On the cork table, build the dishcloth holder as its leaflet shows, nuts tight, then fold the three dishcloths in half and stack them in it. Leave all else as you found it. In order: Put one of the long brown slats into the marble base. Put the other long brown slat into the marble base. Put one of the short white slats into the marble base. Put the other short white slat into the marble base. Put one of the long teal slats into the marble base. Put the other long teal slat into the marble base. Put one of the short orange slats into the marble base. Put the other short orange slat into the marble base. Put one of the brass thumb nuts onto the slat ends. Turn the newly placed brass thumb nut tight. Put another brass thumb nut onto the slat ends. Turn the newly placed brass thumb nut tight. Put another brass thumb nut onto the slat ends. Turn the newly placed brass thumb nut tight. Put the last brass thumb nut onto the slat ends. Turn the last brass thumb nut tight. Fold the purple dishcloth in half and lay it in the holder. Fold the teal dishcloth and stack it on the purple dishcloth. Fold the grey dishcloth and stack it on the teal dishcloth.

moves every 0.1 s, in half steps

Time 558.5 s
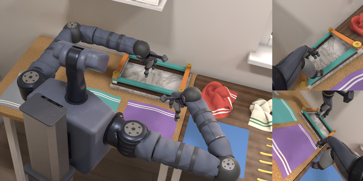C543 R565804542500600500489500599057t515511624i524581626m506584625r490540566l479539560e594767443 L538803604501600500460501408049t515485624i524421626m506421625r490460566l479461560e452757608

R496516505500510500500t500505500i500497500m500495500 L448496443499506502500e473488509
R498516503500510500500t500503500i500497500 L450498445499506502500e477492507
R498516503500508500500t501515499i499491499m500494499r500501498l500501498 L451500443499506502500e481492505
R496516505500508500500t500504500i500497500m500497500r500501500l500501500 L452502441499506502500e483494505
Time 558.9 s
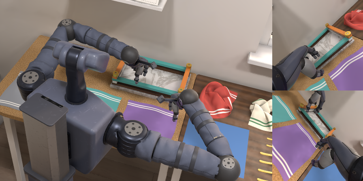C543 R564808543500600500496500600042t516519624i523576625m506578625r490540565l479539559e595768444 L527803591500600500456500410049t515485624i524421626m506421625r490460566l479461560e447755610

R496516505501510498500t500498500i500502500m501500500r500500501 L458508441499504502500
R496516505501510498500l500500501 L466518437
R496516505500510500500 L473528435499502502500
R496516505500510500500 L477532436e526492490
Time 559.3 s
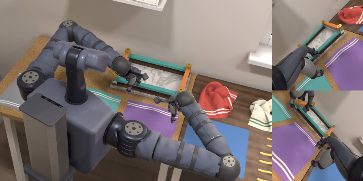C543 R563812544500600500503500600050t515514624i524579625m507579625r490540566l478539560e595768446 L520807577500600500455500411049t515485624i524421626m506421625r490460566l479461560e448757610

R496516505500508500500 L477532436500500500500e534480483
R498514503500508500500 L477530436e536484483
R498514503500508500500 L480528441e539482480
R498512503500508500500 L483524451e535480479
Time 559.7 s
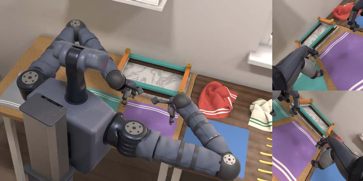C543 R563815545500600500510500600050t515514624i524579625m507579625r490540566l478539560e596769447 L516814564501600500455501411049t515485624i524421626m506421625r490460566l479461560e456753606

R496508502500506500500 L487518464
R497506500 L491512475
L496506489
L498502496
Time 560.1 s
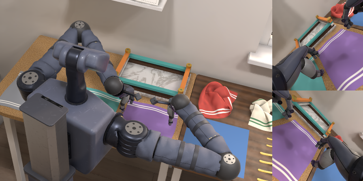C543 R563816545500600500511500599050t515514624i524579625m507579625r490540566l478539560e596770448 L514816559500600500455500411049t515485624i524421626m506421625r490460566l479461560e460752604

hold
hold
R500504500 L500504500
R500510500 L500510500
R500518500 L500518500
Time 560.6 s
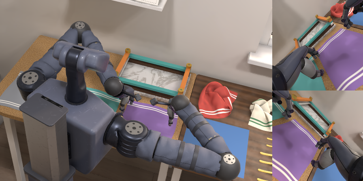C543 R563818545500600500511500599050t515514624i524579625m507579625r490540566l478539560e596770448 L514818559500600500455500411049t515485624i524421626m506421625r490460566l479461560e460753604

R500522500 L500522500
R500526500 L500526500
R500530500 L500530500
R500532500 L500532500
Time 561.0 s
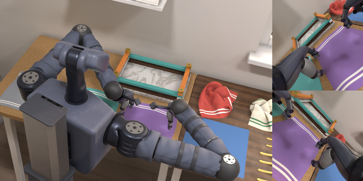C543 R563824545500600500511500599050t515514624i524579625m507579625r490540566l478539560e596771448 L514824559500600500455500411049t515485624i524421626m506421625r490460566l479461560e461757604

R500532500 L500532500
R500532500 L500532500
R501532498 L500532500
R500528500 L500528500
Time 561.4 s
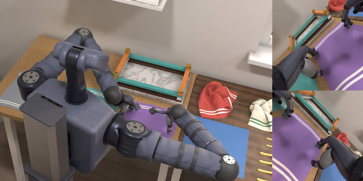C543 R563831545500600500511500599050t515514624i524579625m507579625r490540566l478539560e596773448 L514831559500600500455500411049t515485624i524421626m506421625r490460566l479461560e463761604

R500524500 L500524500
R500518500 L500518500e507506495
R500512500 L500512500
R500506500
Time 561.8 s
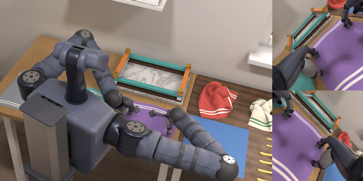C543 R563834545500600500512500599050t515514624i524579625m507579625r490540566l478539560e596774449 L514834559500600500455500411049t515485624i524421626m506421625r490460566l479461560e463763603

hold
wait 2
R498502499 L500502500
R498504499 L500504500
R500506500 L498506499
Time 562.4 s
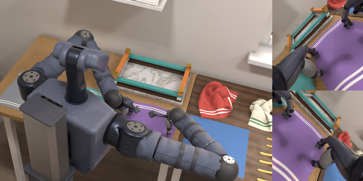C543 R563835545500600500511500599050t515514624i524579625m507579625r490540566l478539560e596774449 L514835559500600500455500411049t515485624i524421626m506421625r490460566l479461560e464764603

R500506500 L498506499
R500504500 L500506500
R500504500
R500506500m499500500 L500504500
Lm501499500
hold
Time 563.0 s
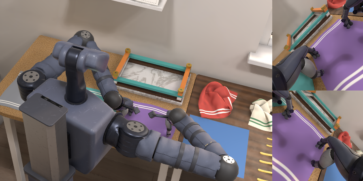C543 R563836545500600500511500599051t515514624i523579625m506579625r490540566l478539560e596775449 L514835559500600500455500411049t515485624i524421626m506421625r490460566l479461560e464764603

hold
Rt500505501i500496500m500496501 Lt500496500i499504499m500504500
Rt500505500i500495500 Lt500495500i500505499
R500504500m500495500 Li500505500
Rt500505500i500495500m500494500 L500506500t500495500i500504500m500505500
Rt500505500i500495500 Li500504500
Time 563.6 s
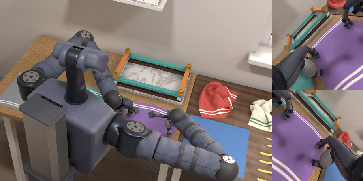C543 R563835545500600500511500599045t515516624i523574625m506578626r490540566l478539560e596775449 L514835559500600500455500411045t515484624i524426625m506422625r490460566l479461560e464764603

Ri500495500m500499500 L500504500i500505500m500502500
Rt500505500i500495500 Lt501500500m500501500
Rt500506500i500495500 Lt500501500i500504500m500499500
Ri500495500 Li500504500m500500501
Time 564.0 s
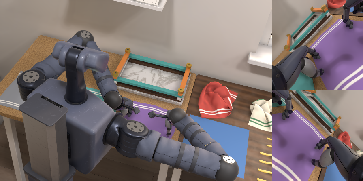C543 R563835545500600500511500599040t515518625i523568626m506578626r490540566l478539560e596775449 L514835559500600500455500411041t515483624i524431625m506422625r490460566l479461560e464764603

Rt500507500i500495500 Li500504500m500501500
Ri500495500 Li500504500m500501500
R500504500t500503500i500495500 Li500504500
Rt500502499i500494500 Li500504500
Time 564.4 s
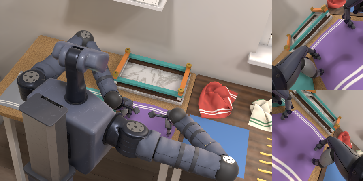C543 R563835545500600500511500599036t514519625i523561626m506578626r490540566l478539560e596775449 L514835559500600500455500411039t515483624i524436625m506422625r490460566l479461560e464764603

R502504501i500494500 Li500504500
Ri500494499 Li500504500
Ri500494500 Li500505500
Ri500494500 Li500505500
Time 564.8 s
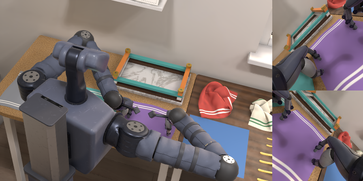C543 R563835545500600500511500599032t515519625i524555625m506577626r490540566l478539560e596775449 L514835560500600500455500411037t515483624i524439626m506422625r490460566l479461560e464764603

R500504500i500495500 Li500506500m500499500
R500506500i500493499 Lt501489499i499505498m500504499
Rt501510499i499494498m500495499r500500499 Lt502472494i497513495m500512497r500500498l500500498
Rt503527493i497488494m500487496r500500497l501500498 Lt504459486i496520491m499520494r500500497
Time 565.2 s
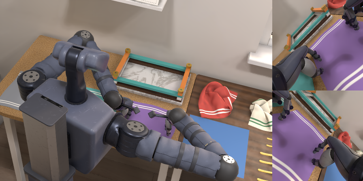C543 R563835545500600500511500599028t514520624i523547625m506577625r490540566l478539560e596775449 L514836559500600500455500411026t515477624i523446624m506427624r490460566l479461559e464764603

Rt505542484i495484491m499479493 Lt505459483i496519491m499519494l501500497
R502504501t505542482i495486492m499480493r500500497l501500497 L500502503t503474487i496514493m499515495r500500497l501500497
Ri494486492m499486496r500500497 L500500500t500516507i500496503m501493505r500500503l500500502
Rt507525487l501500497 Lt501516509i501497504m501495506
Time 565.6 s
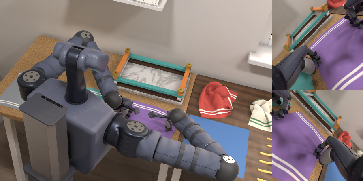C543 R563836545500600500511500599000t512548617i521541622m505558620r490540563l479539557e596775449 L514836559500600500455500411000t514451617i523453623m505443620r490460563l479461556e464764603

R500500500t507520489m500491497r500500497 Lt501512508i500498503m501496505
Rt507519490m500491497r500500497l500500498 Lt502502503i501501501m500502502l500500501
Rt507520490i495488493l500500498 Lt501496501m500503501
Rt507521489m500491496r500501497l500500498 Lt501494500m500504500
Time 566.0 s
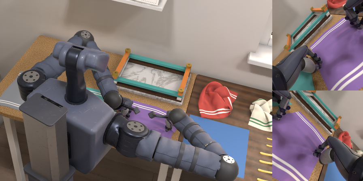C543 R563836545500600500511500599000t512549617i521540622m505555621r490540559l479540554e596775449 L514835559500600500455500411002t514463625i524453625m506439625r490460566l479461560e464764603

Rt507522488m500490496l500501498 Lm500505500
Rm500490495l500501498 Lt502492499m500505500
Rr500501499 Lt502497499m500505500
Rl500501499 Lm500506500
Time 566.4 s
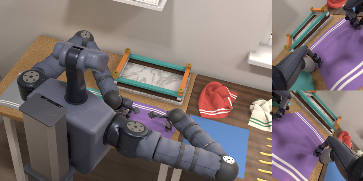C543 R563836545500600500511500599000t512550618i521540622m505555622r490541557l478541552e596775449 L514835559500600500455500411000t513461625i524453625m506444626r490460566l479461560e464764603

Rm500489495r500501499 Lm500506499
R500496500r499501499l500501499 L499502502t502490497i498504499m500504498
R500492500r499501499 L498498499t504474489i495511495m499510493r500500497l500500498
R500490500r499502499 L498492499t506462479i493518491m498516489
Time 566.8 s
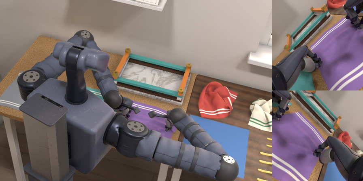C543 R563835545500600500511500599000t512550618i521540622m504555622r490542556l478542551e596775449 L514835559500600500455500411000t513458624i523453624m506449624r490460566l479461559e464764603

R500488500t508522486m501490494 L500488500t508459475i493520489m498517489r500500497l501500497
R500484500r500501500 L500486500t509461476i495520489r500500497l501499497
R500484500 L500486500i494518490m498516490r500500497
R500490500t507522487 Lt506473486i497508495m498512494r500500497l500500498
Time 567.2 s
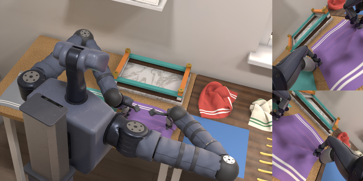C543 R563832545500600500511500599000t513550618i522541622m505555622r490543556l478542551e596774449 L514832559500600500455500411000t513454623i523456623m506449624r490460562l479460556e463763603

R500496500 Lt505474486r500500497l500500498
Lt506471484i497510494m498513493l500500498
Rm500489494 Lt507472484m496514492r500499497l500499498
Lt506477488i500508496m496511494r500499497l500499498
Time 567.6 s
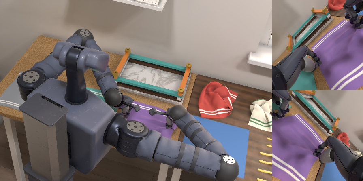C543 R563832545500600500511500599000t513550618i522541622m506555622r490543556l478542551e596774449 L514832559500600500455500411000t512454623i521455623m509446625r490460559l479460553e463762603

Lt505485492i502503498m496507496l500499498
Lt504495497i502499501m496503499r500499497l500499498
Lt502504500i501494503m499499501l500499498
hold
